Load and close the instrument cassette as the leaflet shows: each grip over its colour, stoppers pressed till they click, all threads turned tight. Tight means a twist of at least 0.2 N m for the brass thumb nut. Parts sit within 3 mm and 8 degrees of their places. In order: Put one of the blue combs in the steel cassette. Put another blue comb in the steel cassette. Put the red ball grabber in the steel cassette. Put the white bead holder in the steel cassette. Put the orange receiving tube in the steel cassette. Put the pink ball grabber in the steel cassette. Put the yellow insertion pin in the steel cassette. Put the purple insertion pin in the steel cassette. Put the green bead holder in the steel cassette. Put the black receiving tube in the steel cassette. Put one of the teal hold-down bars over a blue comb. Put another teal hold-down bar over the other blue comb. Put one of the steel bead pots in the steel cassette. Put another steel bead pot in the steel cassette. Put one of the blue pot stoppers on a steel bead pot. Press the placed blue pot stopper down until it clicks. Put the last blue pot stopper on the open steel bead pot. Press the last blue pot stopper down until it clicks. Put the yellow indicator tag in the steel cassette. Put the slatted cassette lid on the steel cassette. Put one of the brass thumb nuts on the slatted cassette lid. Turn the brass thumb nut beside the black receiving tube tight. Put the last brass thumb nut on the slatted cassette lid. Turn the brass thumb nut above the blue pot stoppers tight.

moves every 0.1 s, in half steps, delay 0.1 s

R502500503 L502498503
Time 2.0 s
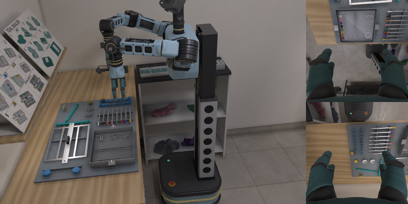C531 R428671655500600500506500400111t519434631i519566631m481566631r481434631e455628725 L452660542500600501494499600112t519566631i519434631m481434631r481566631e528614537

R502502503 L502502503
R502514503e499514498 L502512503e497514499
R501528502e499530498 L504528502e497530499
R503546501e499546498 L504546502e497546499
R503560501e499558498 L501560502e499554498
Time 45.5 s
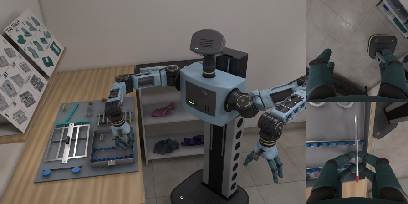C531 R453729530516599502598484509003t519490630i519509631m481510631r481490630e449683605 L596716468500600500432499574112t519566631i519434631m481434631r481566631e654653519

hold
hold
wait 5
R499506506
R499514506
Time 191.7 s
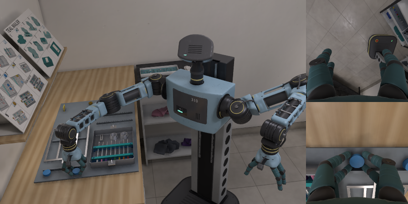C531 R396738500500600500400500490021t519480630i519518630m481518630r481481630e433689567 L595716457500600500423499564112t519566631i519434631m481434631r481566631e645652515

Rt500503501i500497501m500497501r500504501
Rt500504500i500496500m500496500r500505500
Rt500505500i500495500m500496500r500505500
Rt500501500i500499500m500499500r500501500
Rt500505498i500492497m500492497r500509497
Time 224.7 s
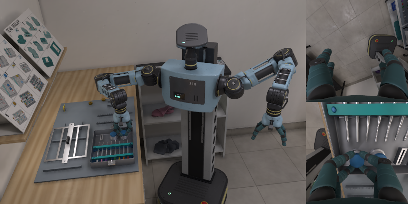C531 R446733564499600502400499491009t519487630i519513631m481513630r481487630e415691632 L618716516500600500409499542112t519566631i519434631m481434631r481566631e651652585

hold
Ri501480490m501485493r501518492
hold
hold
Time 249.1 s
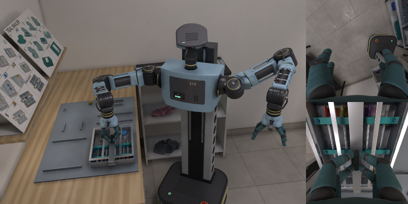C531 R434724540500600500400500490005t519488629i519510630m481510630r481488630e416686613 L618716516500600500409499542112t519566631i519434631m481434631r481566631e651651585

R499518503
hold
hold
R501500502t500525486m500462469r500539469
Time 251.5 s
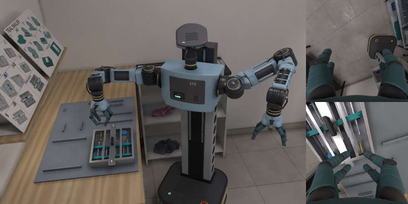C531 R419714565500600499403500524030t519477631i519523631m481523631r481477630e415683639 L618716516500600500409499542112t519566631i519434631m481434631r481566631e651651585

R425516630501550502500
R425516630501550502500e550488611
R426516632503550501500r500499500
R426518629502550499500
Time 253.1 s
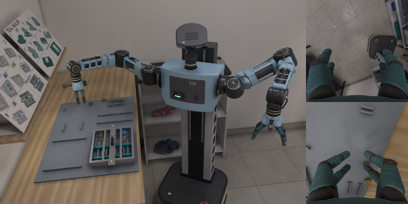C531 R371727646501600499475501597031t519477631i519524631m481524631r481476630e439677680 L618716517500600500409500542112t519566631i519434631m481434631r481566631e651651585

hold
hold
hold
hold
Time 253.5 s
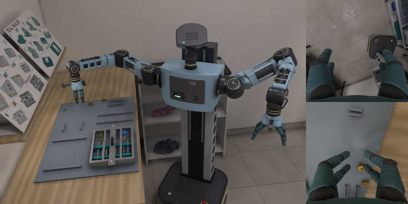C531 R370728648500600500478500598031t519477631i519524631m481524631r481476630e439677680 L618716517500600500409500542112t519566631i519434631m481434631r481566631e651651585

hold
hold
R502498496
hold
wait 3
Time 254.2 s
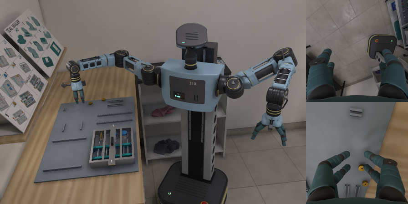C531 R370728647500600500478500598031t519477631i519524631m481524631r481476630e439677680 L618716517500600500409500542112t519566631i519434631m481434631r481566631e651651585

R500500500 B502504496
B506516484
B511530468
B515540459
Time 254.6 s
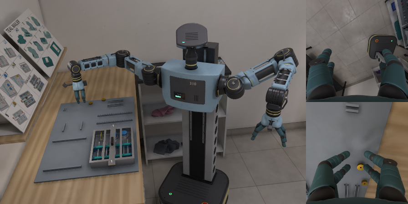C531 R373729650501600499481501598031t519477631i519524631m481524631r481476630e442677680 L617715512500600500410500544112t519566631i519434631m481434631r481566631e653651581

B515539460
B511529471
B505513487
hold
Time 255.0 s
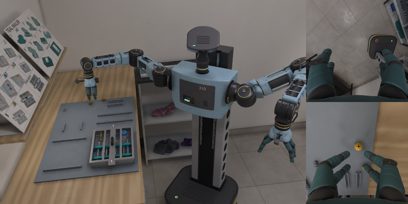C531 R390726654499600500491500600031t519477631i519524631m481524631r481476630e460677679 L619717492499600501415499553112t519566631i519434631m481434631r481566631e659651558

hold
hold
hold
hold
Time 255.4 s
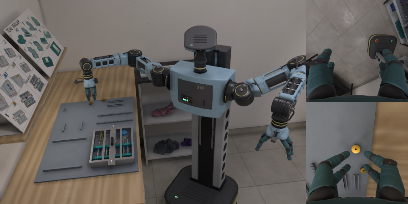C531 R388728656500600500491500600031t519477631i519524631m481524631r481476630e460677679 L617716494500600500415500553112t519566631i519434631m481434631r481566631e659651557

hold
hold
hold
R500508500
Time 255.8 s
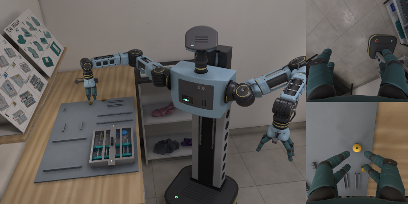C531 R388728655500600500491500600031t519477631i519524631m481524631r481476630e460677679 L617716494500600500415500553112t519566631i519434631m481434631r481566631e659651557

R500516500
R500524500
R498526501
R498520501
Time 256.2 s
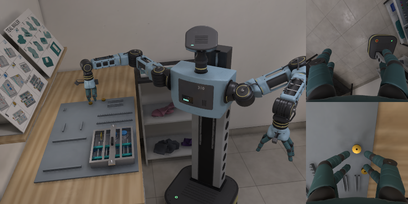C531 R388731655500600500491500600031t519477631i519524631m481524631r481476630e460677679 L617716494500600500415500553112t519566631i519434631m481434631r481566631e659651557

hold
hold
hold
hold
R502510499
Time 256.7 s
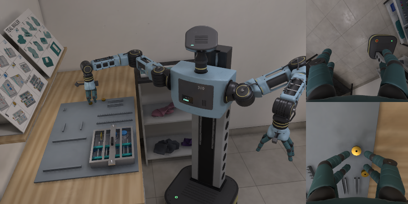C531 R388733655500600500491500600031t519477631i519524631m481524631r481476630e460678679 L617716494500600500415500553112t519566631i519434631m481434631r481566631e659651557

R502520499
R503528498
R502528499t500505500i500495500m500495500r500504500
R502520499t500501500i500498500m500499500r500501500
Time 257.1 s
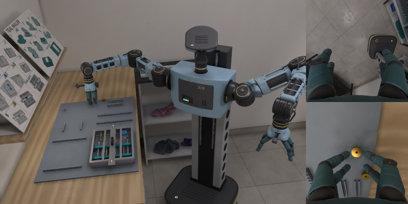C531 R388736655500600500491500600030t519477631i519524631m481524631r481476630e460678679 L617716494500600500415500553112t519566631i519434631m481434631r481566631e659651557

Rt500506499i500491498m500491498r500509498
Rt500499500i500496500m500496500r500508500
Ri500500501r500503501
Ri500502501m500498502r500502502
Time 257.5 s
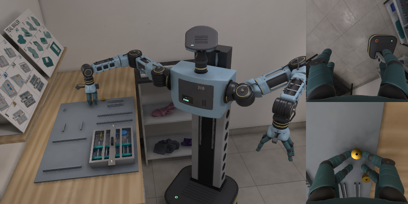C531 R388738655500600500491500600024t519479631i519519631m481518630r481483630e460678679 L617716494500600500415500553112t519566631i519434631m481434631r481566631e659651557

Rm500497501r500503501
Rt500501500i500497499m500499499r500502499
Rt500508498i500486496m500490496r500511496
Rt500504500i500495500m500498500r500501500
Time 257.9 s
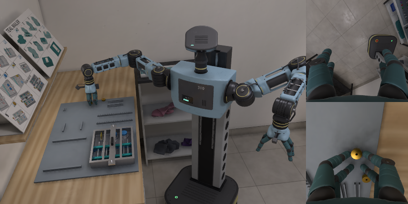C531 R388738655500600500491500600022t519479631i519518631m481514630r481487630e460678679 L617716494500600500415500553112t519566631i519434631m481434631r481566631e659651557

Rt500502500i500497500m500498500r500502500
Rt500507498i500488496m500492497r500508497
Rt500513495i500478490m500482491r500518491
Rt500515494i500477489m500482490r500519490
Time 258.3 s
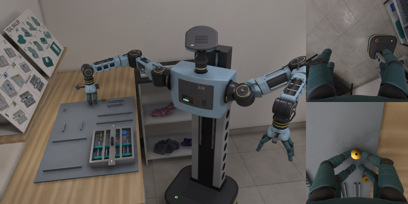C531 R388738655500600500491500600020t519480631i519517631m481506628r481494628e460678679 L617716494500600500415500553112t519566631i519434631m481434631r481566631e659651557

R502498499t500516494i500476489m500485492r500515492
R504486495500494500500
R505472487500486500500t500511497i500483493m500492497r500508497
R512460465500462500500t500506499i500489497m500498500r500502500
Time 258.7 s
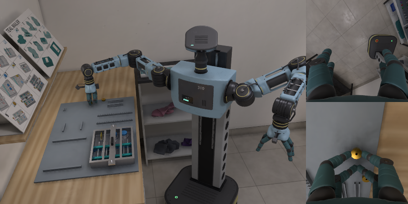C531 R388736655500600500488500599020t519481630i519517631m481506627r481495628e460678679 L617716494500600500415500553112t519566631i519434631m481434631r481566631e659651557

R522456441500438500500i500489496
R528460422500416500500t500507498r500503499
R533468411500404500500t500508497i500487495m500495498r500505498
R534476406500398500500t500510497i500485494m500493497r500507497e487508492
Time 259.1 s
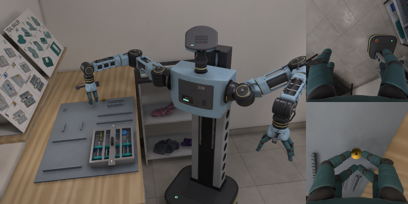C531 R392730644500600500451500587021t519480631i519517631m481507628r481494628e460677678 L617716494500600500415500553112t519566631i519434631m481434631r481566631e659651557

R534482406500396500500t500512496i500482493m500491496r500509495
R534486406500396500500t500513495i500480491m500489494r500511494
R534488406499396498500t500514495i500478490m500487493r500513493
R536488404499396498500t500515495i500476489m500485492r500515492
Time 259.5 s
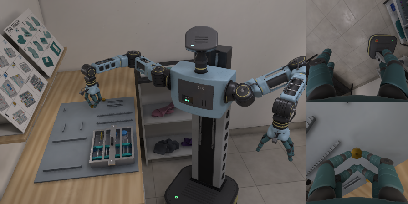C531 R396728631499600501415499553020t519481630i519517631m481506628r481495628e458678677 L617716494500600500415500553112t519566631i519434631m481434631r481566631e659651557

R536488404499398498500
R534488406499398498500
R534490406499398498500t500515494
R534490406499396498500
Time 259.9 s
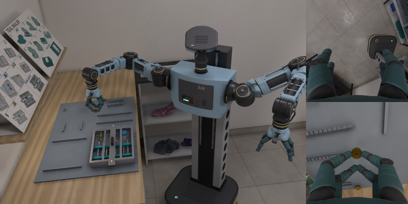C531 R402726614500600500400500491019t519481630i519517631m481506628r481495628e451678672 L617716494500600500415500553112t519566631i519434631m481434631r481566631e659651557

R534490406499396498500
R536488404498396501500
R536488404498396501500
R536488404498396501500
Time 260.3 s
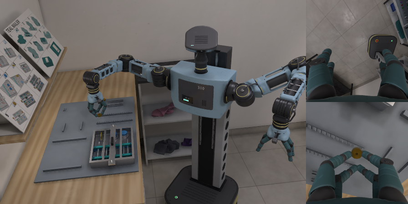C531 R408724598500600500421500438019t519482630i519517631m481506628r481495628e444679664 L617716494500600500415500553112t519566631i519434631m481434631r481566631e659651557

R534488406499398498500
R534490406499398498500
R534488406499398498500
R535488407500396500500
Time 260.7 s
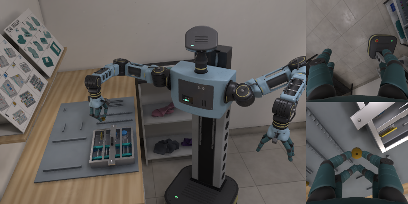C531 R413723583500600500467500406019t519482630i519517631m481506628r481495628e437681654 L617716493500600500415500553112t519566631i519434631m481434631r481566631e659651557

R535488407500396500500
R535488407500396500500e470506418 Le501500502
R535488407499396498500
R534488406497396499500
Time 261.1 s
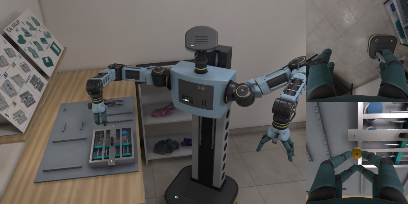C531 R418721570500600501517501401019t519482630i519517631m481506628r481495628e433683644 L617716493500600500415500553112t519566631i519434631m481434631r481566631e659651557

R534488406498396501500
R535488407498398501500
R535488407498398501500
R535488407497396499500e495496409
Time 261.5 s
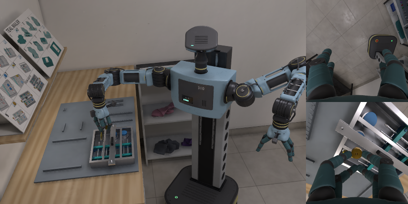C531 R423719555500600501567500426019t519482630i519517631m481506628r481495628e430683630 L617716493500600500415500553112t519566631i519434631m481434631r481566631e659651557

R535488407498396501500t500514495i500475488e500496405
R535488407500396500500e506494403
R535488407500396500500e513492406 Le498500497
R535488407498396501500e517492405
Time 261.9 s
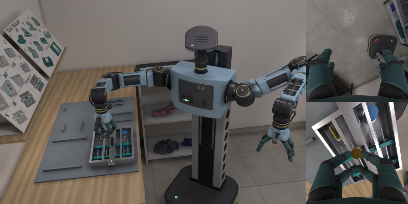C531 R428718539500600501597500474019t519482630i519517631m481506628r481495628e430683615 L617716493500600500415500553112t519566631i519434631m481434631r481566631e659651557

R535488407497396499500e524488408
R535490407497396499500e529488405
R535490407497396499500e534484406
R535494407498396501500 Le501500497
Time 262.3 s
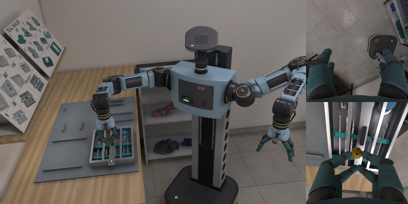C531 R434716522501600501593499538019t519482630i519517631m481506628r481495628e434681596 L617716493500600500415500553112t519566631i519434631m481434631r481566631e659651557

R534502408498398501500
R533516411498400501500
R531526418497408499500
R521524442498434501500
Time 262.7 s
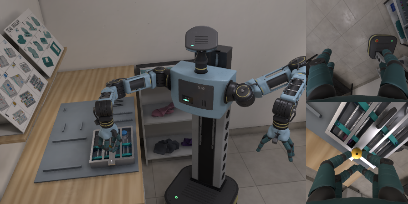C531 R439717509500600501564499577019t519482630i519517631m481506628r481495628e440680585 L618716493500600500415500553112t519566631i519434631m481434631r481566631e659651557

hold
R503506491497486502500
Rt500512496i500478490m500489494r500511494
Rt500507498i500485494m500495498r500504498
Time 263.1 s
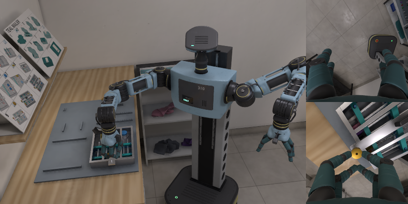C531 R441720503500600501545499589019t519482630i519517631m481506628r481495628e445680578 L618717493500600500415499553112t519566631i519434631m481434631r481566631e659651557

Rt500505499i500488496m500498499r500502499
R500506500500498500500
R502518496500494500500t500507498
R502524496500492500500
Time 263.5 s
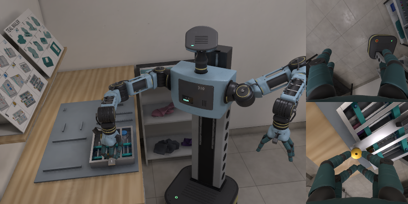C531 R441720503500600500545500589021t519480631i519517631m481507628r481494628e444680578 L618716493500600500415499553112t519566631i519434631m481434631r481566631e659651557

hold
R501510502
hold
R499500503
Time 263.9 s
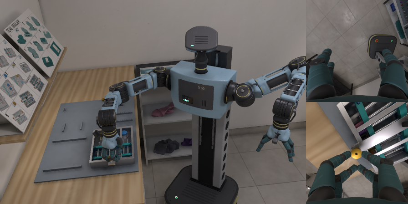C531 R442723502500600500542500591021t518480631i519517631m481507628r481494628e445682578 L618716493500600500415499553112t519566631i519434631m481434631r481566631e659651557

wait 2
R501502504
R503506508
R503508508
R502508506
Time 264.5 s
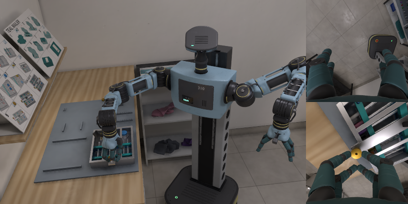C531 R442724503500600500542500591021t518480631i519517631m481507628r481494628e444682578 L618716493500600500415499553112t519566631i519434631m481434631r481566631e659651557

R502506503
R499506503
R499504503
hold
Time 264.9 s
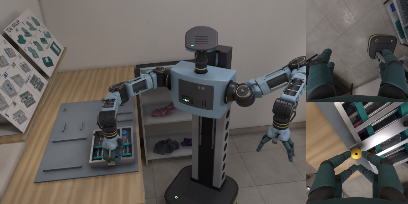C531 R442725503500600500542500591021t518480631i519517631m481507628r481494628e444683579 L618716493500600500415499553112t519566631i519434631m481434631r481566631e659651557

hold
R499500503
hold
hold
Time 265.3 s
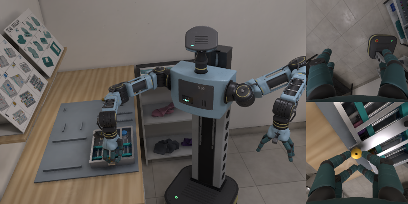C531 R442725503500600500542500591021t518480631i519517631m481507628r481494628e444683579 L618716493500600500415499553112t519566631i519434631m481434631r481566631e659651557

hold
hold
R499498506
hold
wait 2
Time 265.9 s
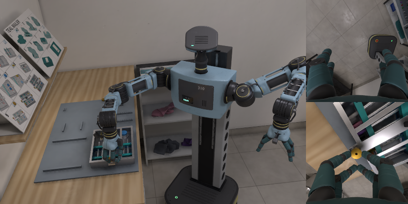C531 R442725503500600500542500591021t518480631i519517631m481507628r481494628e444683579 L618716493500600500415499553112t519566631i519434631m481434631r481566631e659651557

hold
R499504503
R499508503
R499510503
R499508503
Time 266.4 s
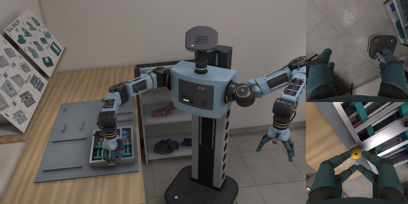C531 R442726503500600500542500591021t518480631i519517631m481507628r481494628e444684579 L618716493500600500415499553112t519566631i519434631m481434631r481566631e659651557

Ri499489496
R498504504500504500500i499487495m500495498r500505498
R497502499500528500500t500510497i499485494m500493497r500507497e502494496
R495502496500558500500t500511496i499483493m500491496r500509496
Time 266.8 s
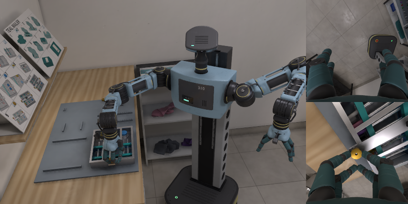C531 R442727503499600500543500590020t518480631i519517631m481507628r481494628e444684579 L618717493500600500415499553112t519566631i519434631m481434631r481566631e659651557

R489502491499594498500t500513495i499481492m500489494r500511494
R485502489499622498500t500514495i499479491m500487493r500513493
R480502489499640498500t501515494i499477489m500485492r500515492
R478502493500648500500i499477489
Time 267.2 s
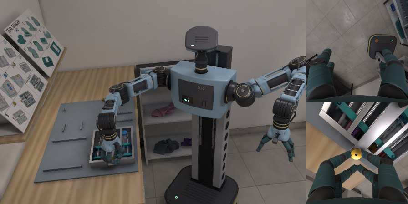C531 R440727501500600500581500559019t518481630i519516630m481506628r481495628e446683577 L618717493500600500415499553112t519566631i519434631m481434631r481566631e659651557

R476502497500652500500i499477489e511496488 Le499500498
R474502501500652500500i499476489
R476500507500652500500
R476500512500652500500
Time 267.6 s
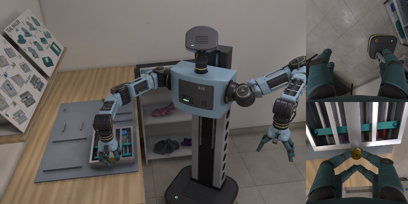C531 R437727500500600500598500481018t519482630i519516630m481506628r481495628e447683575 L618717493500600500415499553112t519566631i519434631m481434631r481566631e659651557

R479502515500652500500
R482502520500652500500e487506514
R484500523500652500500e484502519
R489500527500652500500
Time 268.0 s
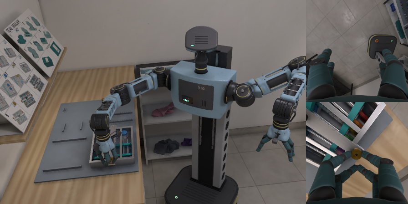C531 R434727502501600500551500414018t519482630i519516630m481506628r481495628e445684577 L618716493500600500415499553112t519566631i519434631m481434631r481566631e659651557

R495500528500652500500
R499500527500652500500
R504502527500650500500
R510500525500650500500
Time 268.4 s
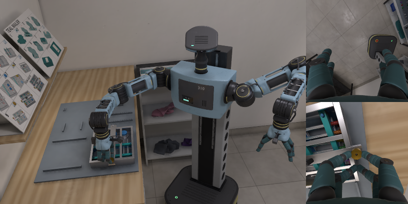C531 R433727506500600500471500404018t519482630i519516630m481506628r481495628e442686582 L618716493500600500415499553112t519566631i519434631m481434631r481566631e659651557

R513500522500650500500e487508516
R516502520502652499500e490508514
R520502515502652499500e494506512
R522500511502652499500
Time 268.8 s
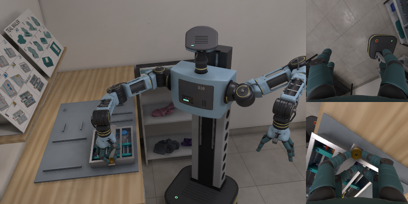C531 R435727509500600500410500456018t519481630i519516630m481506628r481495628e440687585 L618716493500600500415499553112t519566631i519434631m481434631r481566631e659651557

R523500506500652500500
R523500501500652500500
R521502495500652500500
R520500491500650500500e511508485
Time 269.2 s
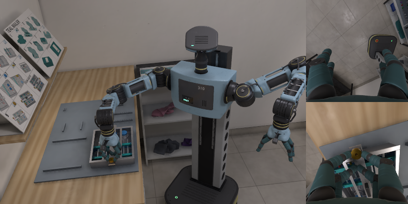C531 R438727510500600500404500527018t519481630i519516630m481506628r481495628e440689585 L618717493500600500415499553112t519566631i519434631m481434631r481566631e659651557

R516500489500642500500e512502482
R514500488500628500500e512500482
R509500492500590500500
hold
